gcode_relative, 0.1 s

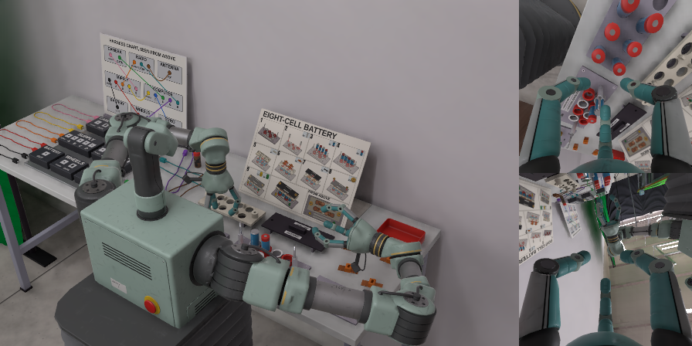R 448 -187 230, 0 100 1, -71 -1 71, 51, tips 0 -34 146, 29 16 147, -29 17 147. L 426 161 134, 1 0 -100, 46 89 0, 51, tips 0 33 146, 29 -17 147, -29 -17 146. Base. Camera -717 -860 1263, 67 51 -55, 59 -81 -3

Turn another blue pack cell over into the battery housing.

T1 G91 G1 X0.0 Y0.0 Z0.0 A0.0 B0.0 C0.0 S51.3
T2 G91 G1 X-7.1 Y21.1 Z-3.8 A0.1 B0.0 C2.2 S50.5
